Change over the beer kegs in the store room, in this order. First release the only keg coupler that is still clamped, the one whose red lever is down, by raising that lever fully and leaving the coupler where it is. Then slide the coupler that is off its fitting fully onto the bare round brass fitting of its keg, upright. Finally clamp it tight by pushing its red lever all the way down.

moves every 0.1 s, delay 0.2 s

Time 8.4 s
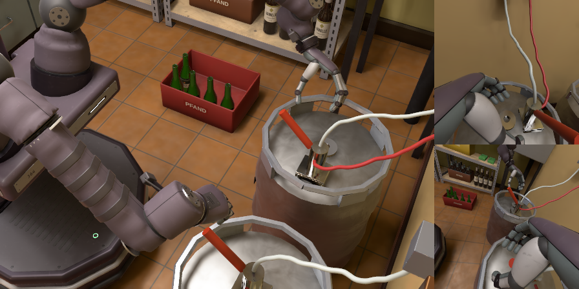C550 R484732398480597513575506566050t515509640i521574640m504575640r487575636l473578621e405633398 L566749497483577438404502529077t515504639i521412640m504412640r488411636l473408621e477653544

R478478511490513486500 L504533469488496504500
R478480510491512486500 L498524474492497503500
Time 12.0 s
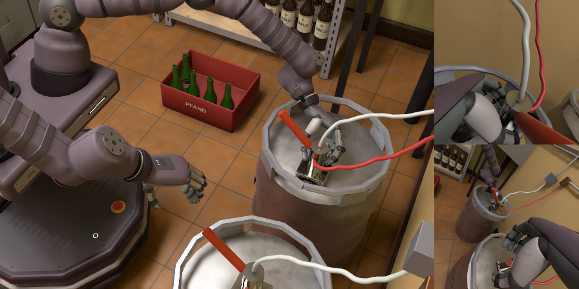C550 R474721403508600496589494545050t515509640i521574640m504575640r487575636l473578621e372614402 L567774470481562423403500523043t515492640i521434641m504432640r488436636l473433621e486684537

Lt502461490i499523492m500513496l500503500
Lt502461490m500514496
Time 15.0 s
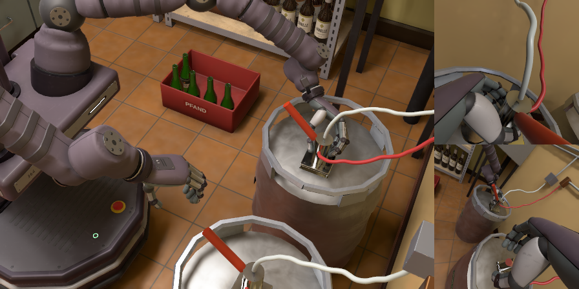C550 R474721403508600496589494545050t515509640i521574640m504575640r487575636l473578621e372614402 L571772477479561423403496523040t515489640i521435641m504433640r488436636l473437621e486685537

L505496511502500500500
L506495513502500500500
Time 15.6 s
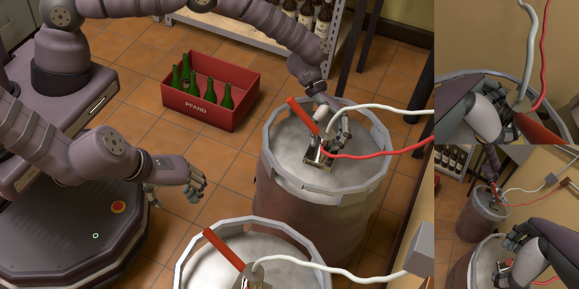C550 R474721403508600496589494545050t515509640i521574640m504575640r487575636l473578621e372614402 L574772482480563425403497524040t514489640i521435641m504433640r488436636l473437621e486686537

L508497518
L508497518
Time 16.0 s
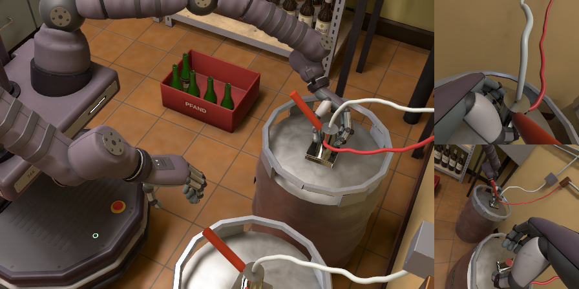C550 R474721403508600496589494545050t515509640i521574640m504575640r487575636l473578621e372614402 L576772486480564426403497524040t516489640i522435641m504433641r488438635l473437621e486688537

L506496513
L504496510
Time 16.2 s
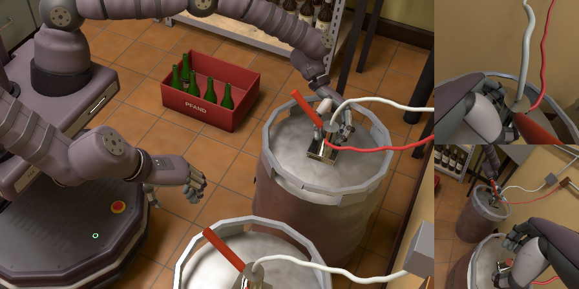C550 R474721403508600496589494545050t515509639i521574640m504575640r487575636l473578621e372614402 L577772488480564426403497523040t516489640i522435641m504433641r488438635l473437621e486690537

hold
hold
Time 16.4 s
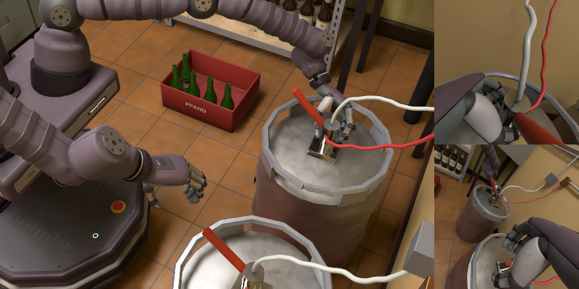C550 R474721403508600496589494545050t515509640i521574640m504575640r487575636l473578621e372614402 L578772490480564426403497523040t516489640i522435641m504433641r487438635l473437621e486691537

hold
L503496507502499500500
L503496508503499499500
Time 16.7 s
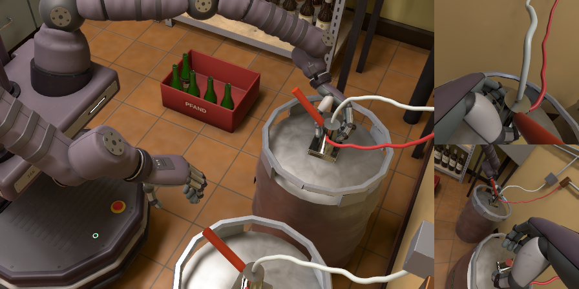C550 R474721403508600496589494545050t515509640i521574640m504575640r487575636l473578621e372614402 L578772490480564426403497524040t516490640i522435641m504433641r487438635l473437621e486692537

L504496509504499499500
L504495510504499499500
hold
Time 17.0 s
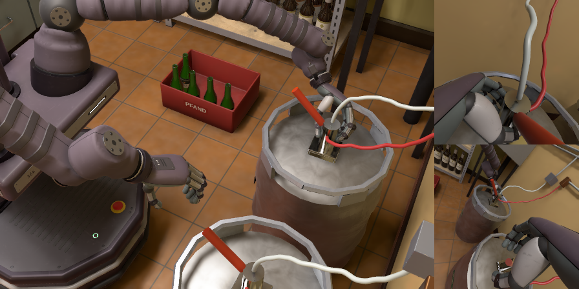C550 R474721403508600496589494545050t515509640i521574640m504575640r487575636l473578621e372614402 L578772490480565426403497524040t516490640i522436641m504434641r487438635l473437621e486691537

Lt501458488i498521492m500511495r500503499
hold
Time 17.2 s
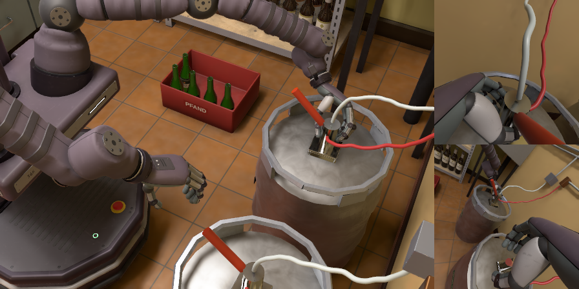C550 R474721403508600496589494545050t515509640i521574640m504575640r487575636l473578621e372614402 L578772490481566427403498524040t517490640i522436641m504434641r488439635l473437621e486691537

hold
L502498505501500500500t501478497i499511497m500506498r500502500
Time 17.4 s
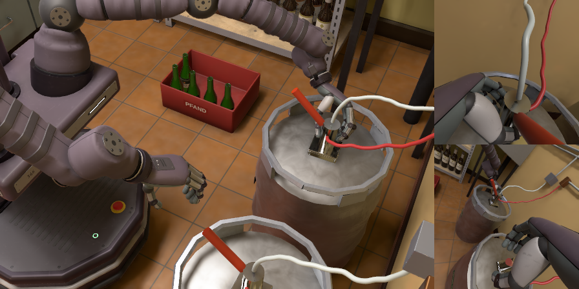C550 R474721403508600496589494545050t515509640i521574640m504575640r487575636l473578621e372614402 L578772490481566428403498524040t517490640i522436641m504434641r488439635l473437621e486690537

L500498500500500500500t501500500i501500500m500501500r501500500
Lt501502500i500498500m500498500r500498500l500498500
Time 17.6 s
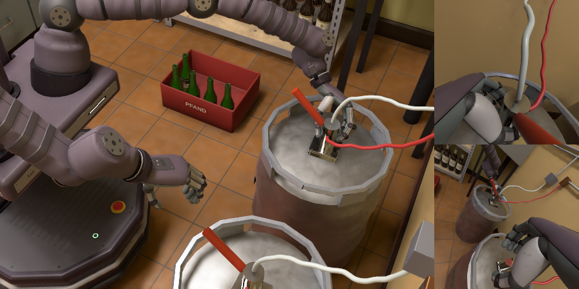C550 R474721403508600496589494545050t515509640i521574640m504575640r487575636l473578621e372614402 L578772490481566428403498524040t516490640i522436641m504434641r487439635l473437621e486690537

L499499500t501503500i500495500m500495500r500495500l500495500
Lt501505499i499489500m500489500r500488500l500489500
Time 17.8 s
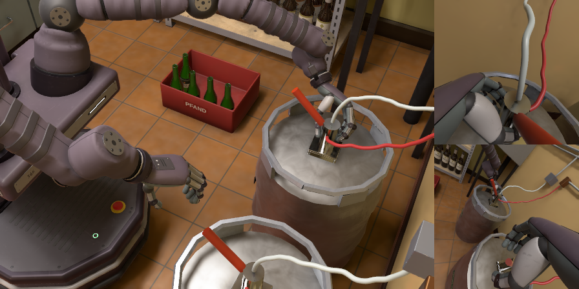C550 R474721403508600496589494545050t515509640i521574640m504575640r487575636l473578621e372614402 L578772490481566428403498524042t516492640i522436641m504434641r487440635l473437621e486691537

R499500499 L498500499t500515498i500479500m500481500r500475501l500480501
L498500498t499516498i500480500m500482500r500478501
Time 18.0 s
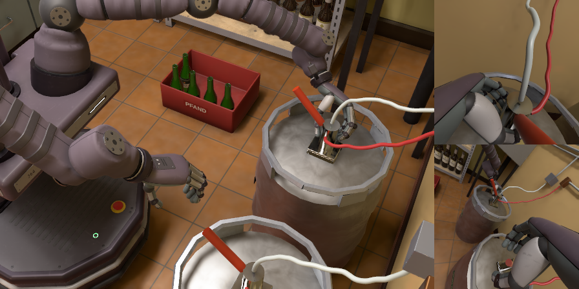C550 R474721403508600496589494545050t515509640i521574640m504575640r487575636l473578621e373614402 L579772491481566427403498523046t516494640i522433641m504432641r487437635l473435621e486690537

R499499499 L498499500t499508499r500484501l500485499
R499499500 L500492508501501499500t499500501i499495500r500494500l500489499
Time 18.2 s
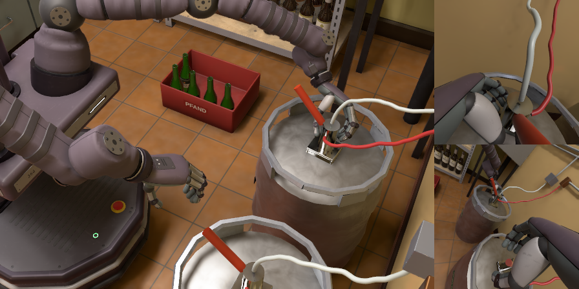C550 R474721403508600496589494545050t515509640i521574640m504575640r487575636l473578621e373614402 L578772490481566427403498523062t517500640i522423641m504422641r488426635l473426621e486690537

L503484517502501499500t499496501r500497500
L504474526504502498500
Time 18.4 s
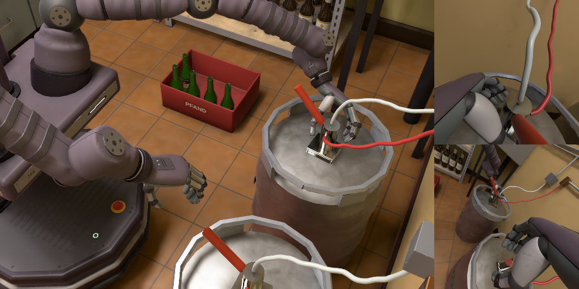C550 R474721403508600496589494545050t515509640i521574640m504575640r487575636l473578621e373614402 L578772490481566428403498524083t516510639i522411641m504412641r487413636l473415622e486690537

R499499500 L500466530506502498500
L488458528510504496500
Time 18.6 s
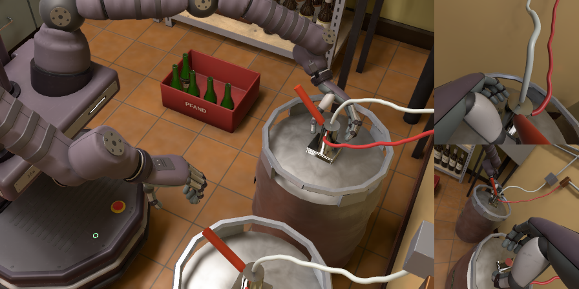C550 R474721403508600496589494545050t515509640i521574640m504575640r487575636l473578621e373614402 L579770492481567428403498524081t515507640i521410641m504411641r487410636l473408621e486689538

L473453524514505494500
L460450520517507493500
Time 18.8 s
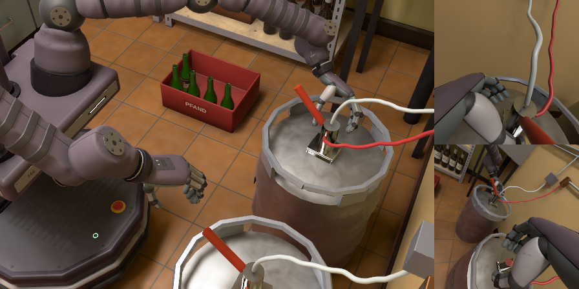C550 R474721403508600496589494545050t515509640i521574640m504575640r487575636l473578621e373614402 L579765497481569430403498525080t515506640i521410641m504411641r487410636l473407621e486686539

L452449517519507493500
L449449516520508493500e461413498
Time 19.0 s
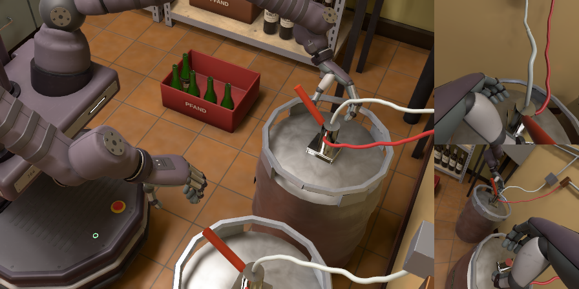C550 R474721403508600496589495545050t515509640i521574640m504575640r487575636l473578621e373614402 L577759501481574436404499527080t515506640i521410641m504411641r487410636l473407621e484674542

L448451513520508493500e456420493
L450458502519507493500e457432488
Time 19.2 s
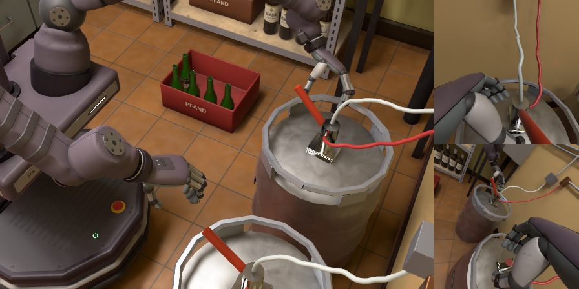C550 R474721403508600496589495545050t515509640i521574640m504575640r487575636l473578621e373614402 L569751505482581444405501531080t515506640i521410641m504411641r487410636l473407621e479659544

L454468489517507494500e460445484
L463480478513506495500e470461481
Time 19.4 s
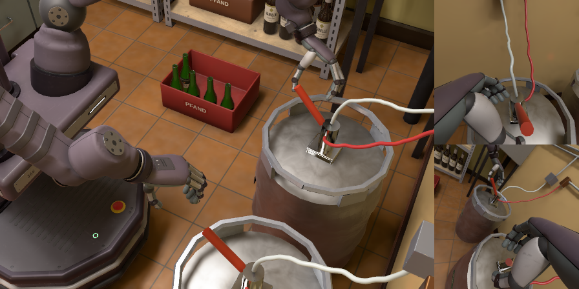C550 R474721403508600496589495545050t515509640i521574640m504575640r487575636l473578621e373614402 L561743508484588455406501535080t515506640i521410641m504411641r487410636l473407621e472645543

L474490475510504497500e480475482
L484496481506503498500e490487487
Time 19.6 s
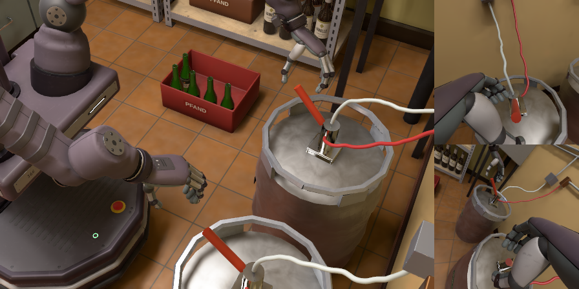C550 R474721403508600496589494545050t515509639i521574640m504575640r487575636l473578621e373614402 L553737508486592464408501538080t515506640i521410641m504411641r487410636l473407621e465635541

hold
hold
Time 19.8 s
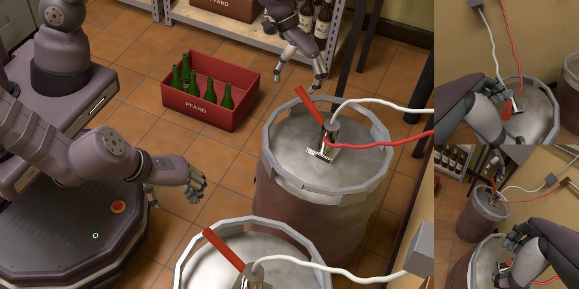C550 R474721403508600496589494545050t515509640i521574640m504575640r487575636l473578621e373614402 L549735504488595470409501541080t515506640i521410641m504411641r487410636l473407621e461629538

hold
hold
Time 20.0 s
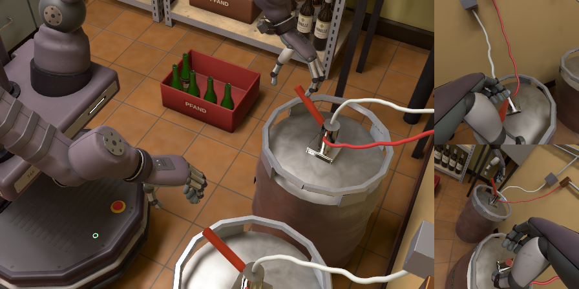C550 R474721403508600496589494545050t515509640i521574640m504575640r487575636l473578621e373614402 L547735502488595473409500542080t515506640i521410641m504411641r487410636l473407621e460628537

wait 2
L500500500
hold
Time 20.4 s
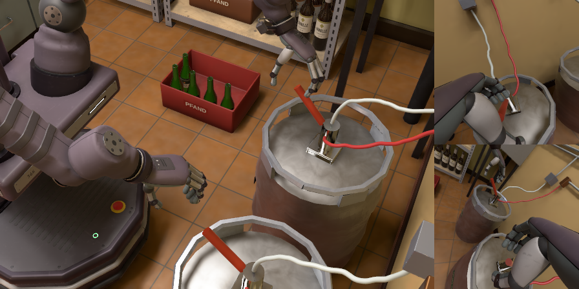C550 R474721403508600496589494545050t515509640i521574640m504575640r487575636l473578621e373614402 L547735502488596473409500542080t515506640i521410641m504411641r487410636l473407621e460628537

hold
hold
L498503506500503500500
